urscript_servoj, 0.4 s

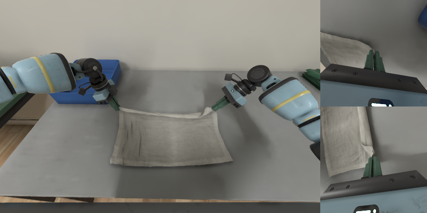R joints 83 41 -49 69 97 -89 -69, 579 -267 66, -8 59 -81, 100 0 -10, 3. L joints 119 36 -109 75 -66 70 -59, 578 207 69, -10 -28 -96, 99 -4 -10, 5. Torso joints 413. Base. Head 0 49. Camera 189 0 517, 66 0 -75, 0 -100 0
servoj([1.4444, 0.7206, -0.8626, 1.2004, 1.6876, -1.5567, -1.2077]) # right
rq_move(249) # right
servoj([2.0683, 0.6246, -1.8939, 1.3112, -1.1516, 1.2174, -1.0267]) # left
rq_move(244) # left
set_torso([0.413])
set_base([0.000, 0.000, 0.0000])
set_head([-0.0007, 0.8476])

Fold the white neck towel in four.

servoj([1.4569, 0.7016, -0.8730, 1.1629, 1.6822, -1.5746, -1.2111]) # right
rq_move(253) # right
servoj([2.0560, 0.6059, -1.8898, 1.2696, -1.1342, 1.2404, -1.0463]) # left
rq_move(255) # left
set_head([-0.0007, 0.8450])
